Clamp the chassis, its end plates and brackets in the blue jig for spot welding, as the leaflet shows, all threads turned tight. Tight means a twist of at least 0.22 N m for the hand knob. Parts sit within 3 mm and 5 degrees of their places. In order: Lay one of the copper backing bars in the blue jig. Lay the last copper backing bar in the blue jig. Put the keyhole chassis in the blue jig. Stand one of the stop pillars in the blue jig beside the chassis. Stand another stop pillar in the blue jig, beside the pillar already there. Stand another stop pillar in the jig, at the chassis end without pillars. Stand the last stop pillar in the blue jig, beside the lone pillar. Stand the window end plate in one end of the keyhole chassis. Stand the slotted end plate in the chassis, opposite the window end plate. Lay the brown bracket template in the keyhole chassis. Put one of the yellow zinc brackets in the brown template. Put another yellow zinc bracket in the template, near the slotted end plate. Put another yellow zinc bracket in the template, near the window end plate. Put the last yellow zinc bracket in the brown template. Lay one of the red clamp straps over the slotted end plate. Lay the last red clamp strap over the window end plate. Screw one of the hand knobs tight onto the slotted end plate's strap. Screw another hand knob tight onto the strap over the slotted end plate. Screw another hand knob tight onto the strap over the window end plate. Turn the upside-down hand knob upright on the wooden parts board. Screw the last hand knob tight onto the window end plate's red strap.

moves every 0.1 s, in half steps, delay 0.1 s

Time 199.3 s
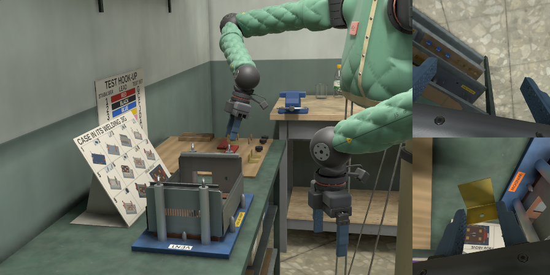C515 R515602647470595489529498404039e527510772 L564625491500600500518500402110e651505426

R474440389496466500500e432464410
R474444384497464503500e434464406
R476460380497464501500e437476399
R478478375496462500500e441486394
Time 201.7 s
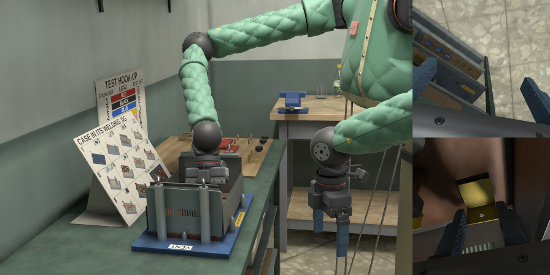C515 R496631547498593462597492477039e494526683 L564625491500600500518500402110e651504426

R501502503
R501504503
R501504503
R502504505
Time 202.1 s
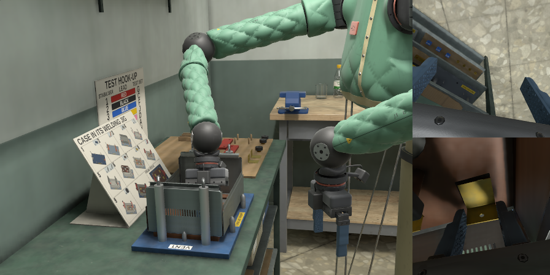C515 R496632547498593462597492477039e494527683 L564625491500600500518500402110e651504426

R500504504502500501500
R501504503506500502500
R504504502510500507500
R503496503498500499500
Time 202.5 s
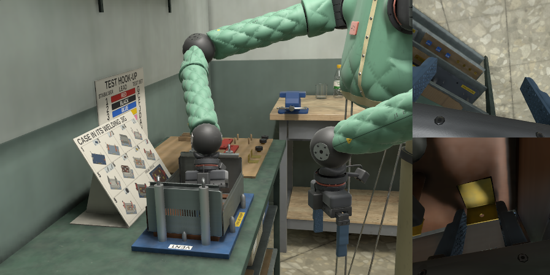C515 R496633547498593464597493477039e494527682 L564625491500600500518500402110e651504426

hold
hold
hold
hold
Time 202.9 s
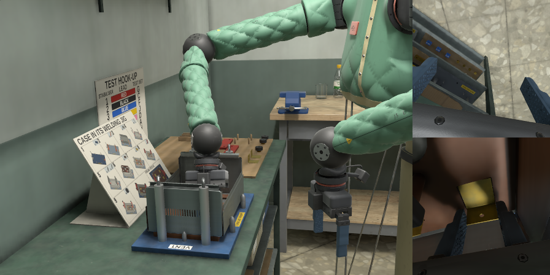C515 R496633547498593463597493477039e494527683 L564625491500600500518500402110e650504426

R502496501
R502494501
R503488499501500498500
R503486499502500494500
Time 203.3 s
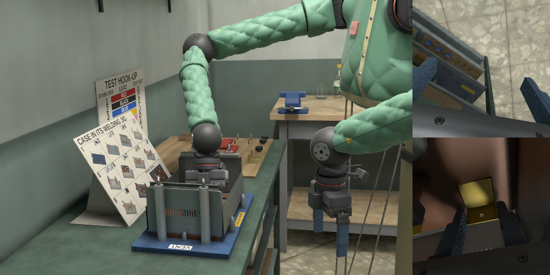C515 R496633547498593463597493477039e494527682 L564625491500600500518500402110e651504426

R503488497506500492500
R505492498505500493500
hold
hold
